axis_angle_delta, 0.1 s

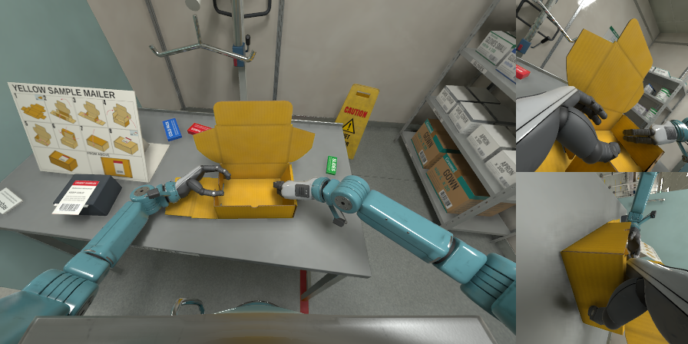R 482 -102 902, 69 4 -72, -2 100 3, 21, tips 16 31 123, 21 67 125, 4 67 125. L 464 105 944, -22 -97 -14, -96 24 -13, 44, tips 15 -17 124, 21 -77 126, 4 -76 125. Base. Head 0 52. Camera 113 0 1452, 62 0 -79, 0 -100 0

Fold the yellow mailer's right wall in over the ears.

right position: 0.2 -0.2 0.3; rotation: 0.74 -0.54 0.41 1.0; gripper: 0.8; thumb: 0.0 0.8 -0.2; index: 0.0 -0.7 -0.2; middle: 0.0 -0.4 -0.1
left position: -0.2 0.0 -0.7; rotation: -0.14 0.72 -0.68 0.1; gripper: 4.8; thumb: -0.8 0.4 -0.1; index: 0.0 0.0 0.0; middle: -0.1 0.0 0.1
base: 0.0 0.0 0.0
